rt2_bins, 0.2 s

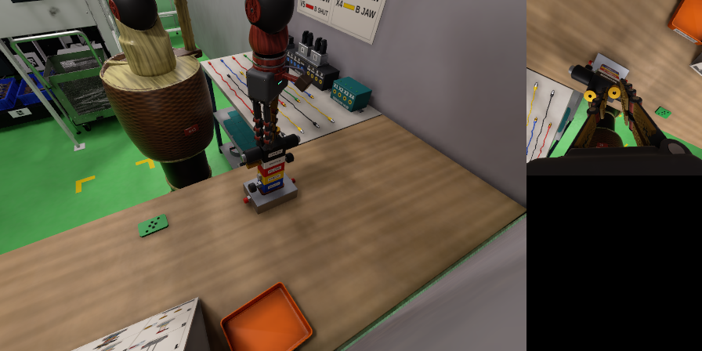R 602 23 270, 0 0 -100, 26 -97 0, 24. Base. Camera 937 -314 650, -48 46 -74, 69 72 0

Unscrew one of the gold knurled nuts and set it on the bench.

0 128 128 128 126 128 208 229 128 128 128
